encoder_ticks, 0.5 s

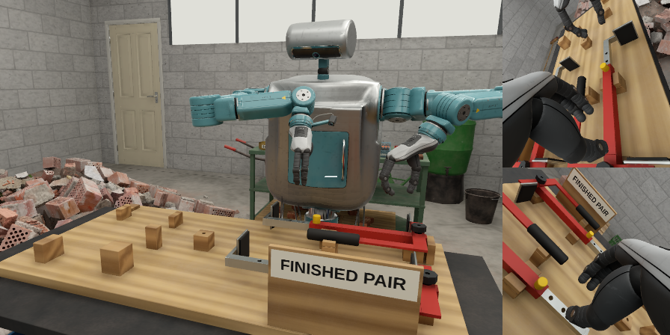R joints 97 14 -84 123 53 -101 97, 424 13 973, 1 1 -100, 99 11 1, 36, tips 15 21 124, 21 72 125, 4 73 125. L joints 121 79 -111 125 105 -52 -20, 419 255 967, 0 0 -100, -49 87 0, 40, tips 15 -19 125, 21 -75 125, 4 -74 126. Torso joints 254. Base. Camera 1411 221 1222, -92 -33 -22, -34 94 0
3152,2210,1088,3445,2648,894,3147,36,15,21,124,21,72,125,4,73,125,3423,2946,784,3469,3242,1458,1819,40,15,-19,125,21,-75,125,4,-74,126,254,0,0,2048

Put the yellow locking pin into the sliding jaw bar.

3196,2229,1071,3466,2692,906,3178,36,15,21,124,21,72,125,4,73,125,3424,2945,784,3469,3242,1458,1820,40,16,-19,125,21,-75,125,4,-74,126,254,0,0,2048
